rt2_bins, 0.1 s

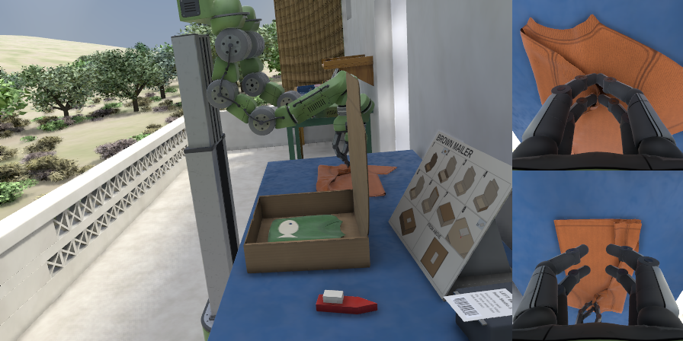R 444 -203 144, 0 0 -100, -100 0 0, 25, tips 19 -20 147, 18 20 146, -18 20 147, -18 -20 147. L 470 94 32, -25 0 -97, 97 0 -25, 0, tips 19 3 147, 18 -6 148, -18 -7 148, -18 8 148. Base. Camera 337 -1742 544, -14 95 -26, 99 12 -12

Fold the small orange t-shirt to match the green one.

0 128 128 128 128 128 128 206 128 128 128 128 128 128 128 128 128 128 128 128 129 128 128 128 129 128 255 128 128 128 128 128 128 128 128 128 128 128 128 128 128 128
